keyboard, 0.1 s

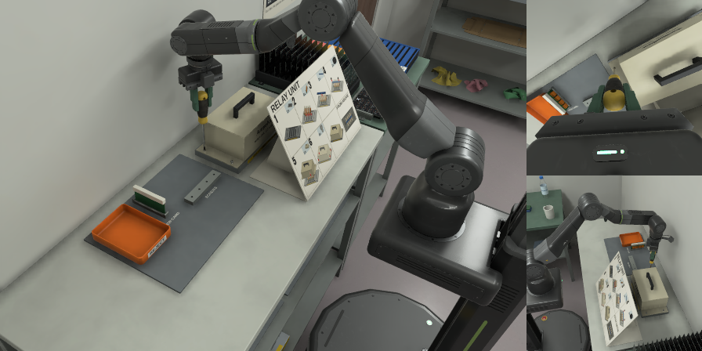R -134 740 1093, 0 100 0, 80 0 60, 31. Base. Camera 934, 4 68 74, 100 -5 0

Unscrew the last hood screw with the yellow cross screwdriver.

> q11 x9
